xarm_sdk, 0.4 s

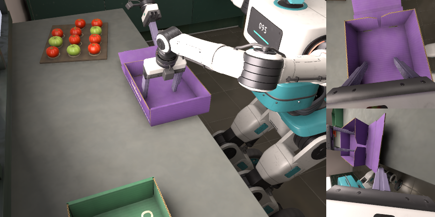R 417 -336 28, -7 71 -70, 8 -70 -71, 0. L 483 -37 18, 4 -35 -94, -99 -11 0, 99. Base. Camera 689 837 673, -19 -75 -63, -97 24 0
right.set_servo_cartesian([417.0, -336.5, 27.5, -134.7, -0.2, 6.2])
right.set_gripper_position(0)
left.set_servo_cartesian([482.9, -36.6, 18.1, -179.9, -20.5, -83.6])
left.set_gripper_position(657)
base.move(0.0, 0.0, 0.0)

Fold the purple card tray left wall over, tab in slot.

right.set_servo_cartesian([413.6, -293.2, 93.5, -128.6, -0.1, 6.1])
right.set_gripper_position(100)
left.set_servo_cartesian([481.8, -36.6, 7.2, -180.0, -20.1, -83.5])
